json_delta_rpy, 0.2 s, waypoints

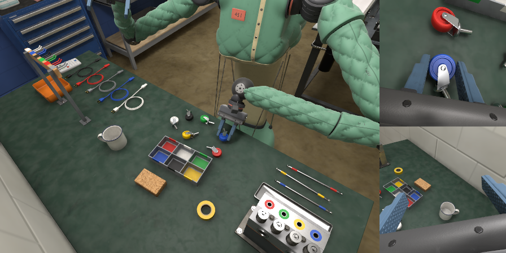R 534 -386 482, 81 46 -35, 58 -73 37, 110. L 539 73 32, 63 -7 -77, -5 -100 6, 38. Camera 1058 282 760, -52 -38 -76, -50 86 -9

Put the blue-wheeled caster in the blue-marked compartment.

{"right": {"position": {"x": -0.1, "y": -0.4, "z": -0.3}, "rotation": {"roll": -0.1, "pitch": -0.1, "yaw": 0.0}}, "left": {"position": {"x": -0.2, "y": 0.6, "z": 2.9}, "rotation": {"roll": -1.0, "pitch": -0.8, "yaw": -0.3}, "grip": 0.26}}
